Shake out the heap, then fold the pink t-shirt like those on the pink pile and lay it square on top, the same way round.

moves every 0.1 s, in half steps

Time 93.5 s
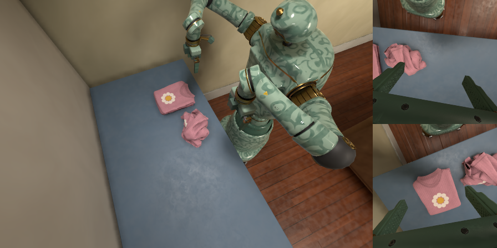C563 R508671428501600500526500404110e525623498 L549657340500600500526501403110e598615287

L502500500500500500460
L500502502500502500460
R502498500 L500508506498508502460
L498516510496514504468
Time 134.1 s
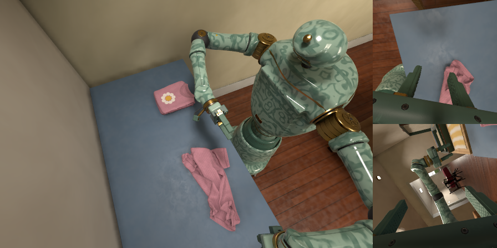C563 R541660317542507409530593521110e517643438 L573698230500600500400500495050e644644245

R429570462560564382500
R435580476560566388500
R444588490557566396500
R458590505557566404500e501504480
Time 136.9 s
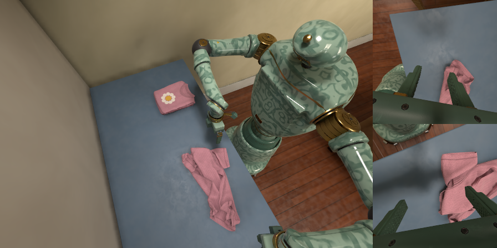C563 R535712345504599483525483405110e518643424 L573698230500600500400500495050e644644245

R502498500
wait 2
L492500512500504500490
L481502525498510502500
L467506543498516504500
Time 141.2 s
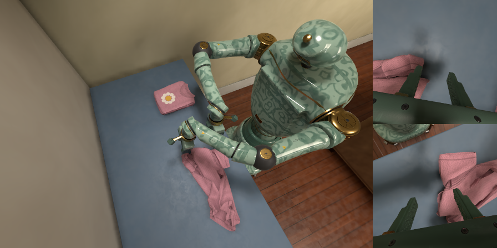C563 R535714341504599486525485404052e519644420 L492715331476597502475492597048e568656295

R501526460510500502500 L519522469
R503530460510500502500 L521526469
R501534464512500504500 L521532471498500498500
R501536468512500504500 L517534475
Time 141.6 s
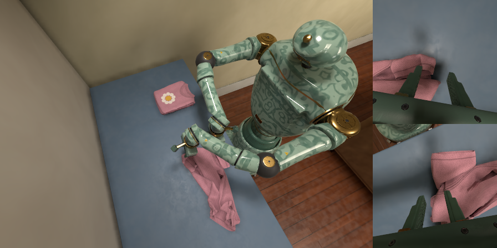C563 R536721333502600494526494404035e522646407 L496721324478597501475494597048e571659290

R501540478510500504500 L513534482498500498500
R500540488508500502500 L508536490
R500542498506500502500 L504538496500500498500
R500546500 L502542498
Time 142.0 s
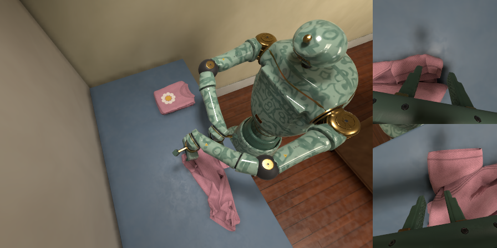C563 R536730331501600500526500403035e525651400 L497729322479598500475494597048e572663289

R502548500 L500542500
R502546500 L502542502
R500538500 L502534500
R500530500 L502528500
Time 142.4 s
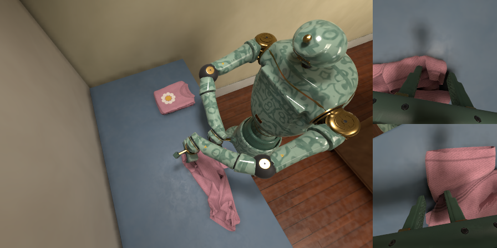C563 R536739331501600500526500403035e526658398 L497737322479598500475494597048e572668290

R502518500 L500516500
R502508502
hold
hold
hold
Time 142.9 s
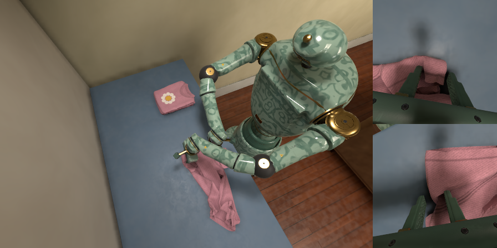C563 R536741331500600500526500403035e526659398 L497739322479598500475494597048e572669291

R500500500
R500504500
R502506500
R502506500
R502504500
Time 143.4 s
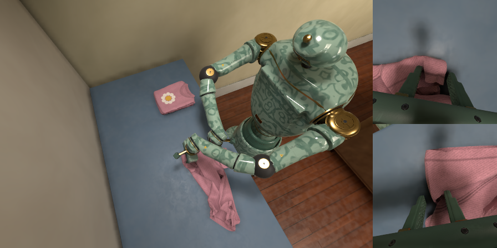C563 R536742331501600500526500403035e527660398 L497739322479598500475494597048e572669291

R500504500
R500504500
hold
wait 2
R502504502500500500493
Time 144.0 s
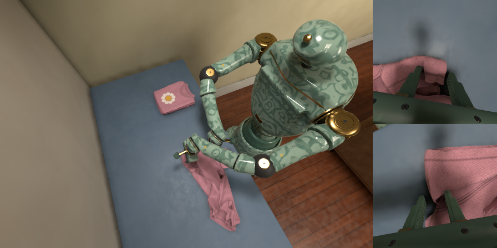C563 R536742331501600499526499403035e527661398 L497739322479598500475494597048e572669291

hold
hold
R500502502
R500502502502500500492
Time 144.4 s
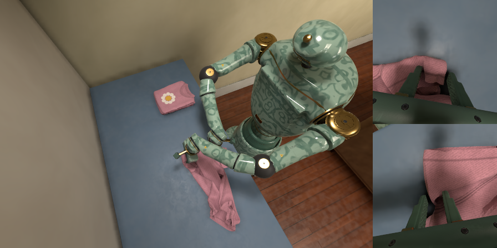C563 R536742331501600499526499403020e526661398 L497739322479598500475494597048e572669291

hold
R500504502502500502497
R500504502500500502490
hold
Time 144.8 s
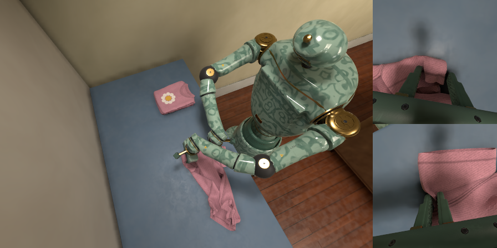C563 R536742331500600499526499403011e527661398 L497739322479598500475494597048e572669291

hold
R500502502502500500494
R500504502502500500494
hold
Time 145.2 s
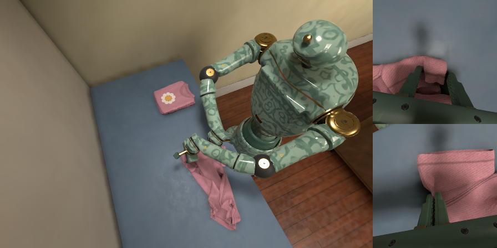C563 R536742331501600499526499403003e527661398 L497739322479598500475494597048e572669291

hold
hold
R500502502
hold
R500504502
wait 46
L500500500500500500480
hold
hold
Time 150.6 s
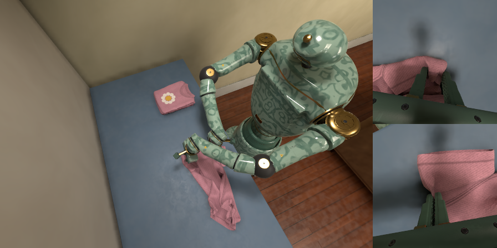C563 R536742331501600500526499403003e527661398 L497739322479598500475494597028e572669291

hold
L502500500498500500490
L502500500498500500490
L500498502500500500491
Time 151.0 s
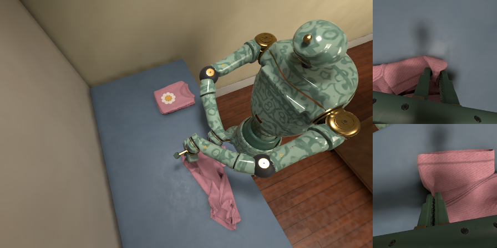C563 R536742331501600500526499403003e527661398 L497739322479598500475495597018e572669291

L500498502500500500491
L500498500500500500495
hold
hold
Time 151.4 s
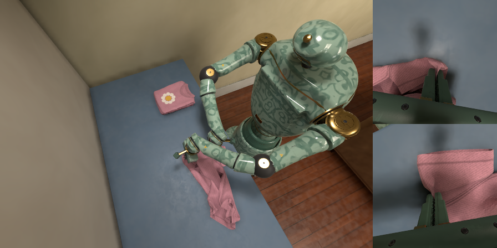C563 R536742331501600500526499403003e527661398 L497739322479598500475495597003e572669291

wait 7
L500500500
hold
hold
L500500500
hold
L500498500
R500496502500498500500 L500490500500498502500
R500486504 L498480500500496502500
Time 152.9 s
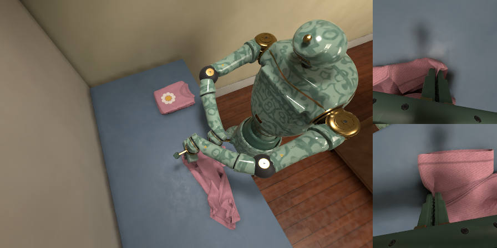C563 R536742331501600499526499404003e526660398 L497738322478598500474495596003e572669291

R500472506502496502500 L494470500500496502500e498478496
R502462510502494502500 L492462500500494504500e496472496
R502458514502492500500 L488458500500494504500
R501458516500492500500 L486460498500494504500
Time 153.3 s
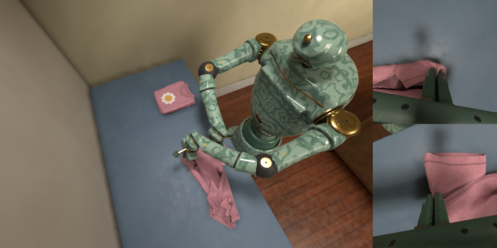C563 R536734333500600500530500405003e525656400 L494730322476597499470494595003e572664290

R503462518500492500500 L482468497500492506500
R505468520500492500500 L482474497500492508500
R509472524502492500500 L478478497498492508500
R513474528502492500500 L476480495498492506500
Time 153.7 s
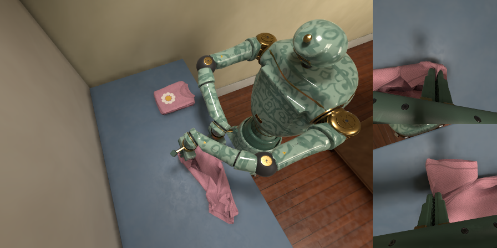C563 R537728338500600500536500407003e523650404 L490725321472596496465493594003e571662291

R515476533500492500500 L472482495498492506500
R519478537500492500500 L470484495498492508500
R523480541502492500500 L466486495498492508500
R525484543502492500500 L464488493498490508500
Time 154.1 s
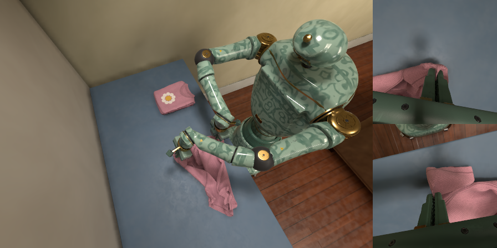C563 R541723345499600500541501409003e521646410 L484722320468594494460493591003e569661296

R525488543500494500500 L464490495498492508500
R523492541500494498500 L468494495498494508500
R519494535 L474496495498494506500
R515498525502496500500 L480498495
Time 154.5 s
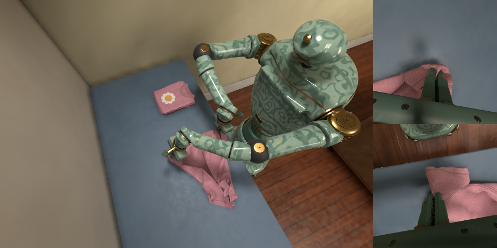C563 R545722353500600500545500410003e519644417 L477721319464593491456492590003e566661303

R510498512 L488498498
hold
hold
hold
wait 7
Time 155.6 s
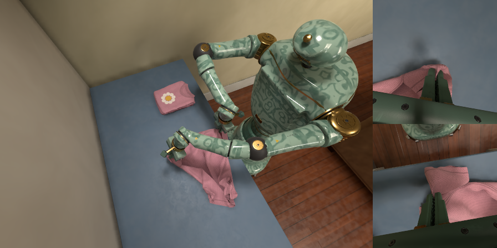C563 R546722354500600501545501411003e519643417 L476721318464593491456492590003e566661306

R502508506500498500500 L500508496500496502500
R502516510500494500500 L500518490500494504500
R502524512500492500500 L501528484500494506500
R500530514500492500500 L499532480500492506500
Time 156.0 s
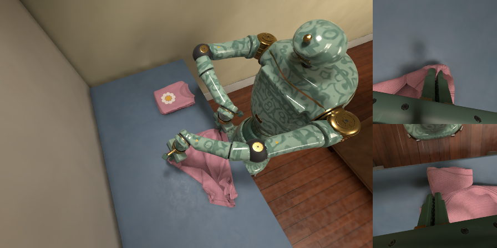C563 R546726356500600501549501413003e519645418 L476726316462592489453491588003e566663305

R501532516500492500500 L499534480500492506500
R501532516500492500500 L499534482498492506500
R502532514500490500500 L497534480498490508500
R502530514498490500500 L499534480500490508500
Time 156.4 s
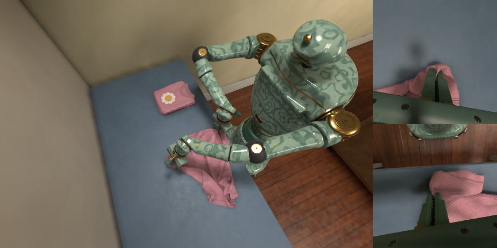C563 R546733359500600501555501416003e518651420 L475733312459590486448489585003e567667305

R502526514498492500500 L499530482500492506500
R502520512500494500500 L498522486500494504500
R502512506 L500512494
hold
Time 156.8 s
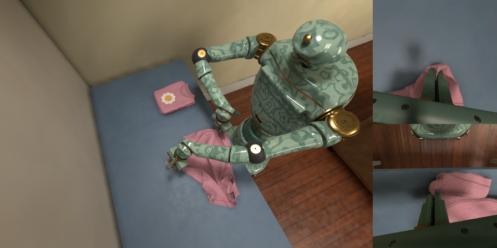C563 R546736361500600500557500418003e518654422 L475737309457589485445488583003e568670305

hold
hold
L500500500500500500535
hold
L502498500
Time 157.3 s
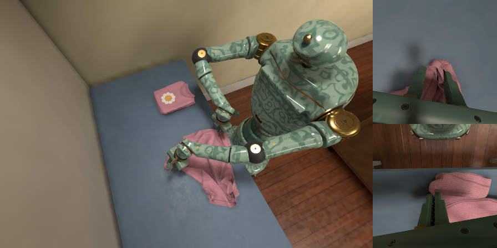C563 R546736361500600500557500418003e518654422 L475738309457589485445488583038e568670305

hold
hold
hold
L500494500
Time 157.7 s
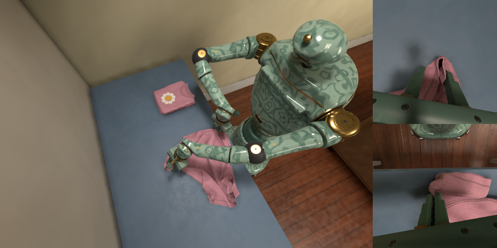C563 R546736361500600500557500418003e518654422 L475737309457589485445488583038e568670305

L502482500
L502470500
L504458502e501470476
L508456504
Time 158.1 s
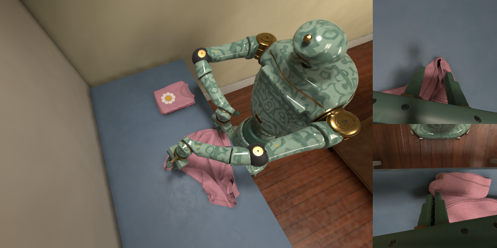C563 R546736360500600500557500418003e518654422 L475731309457589485445488583038e568667302

L512458504500502496500
L514466512502504492500
L517472523502506490500
L521476537502506490500
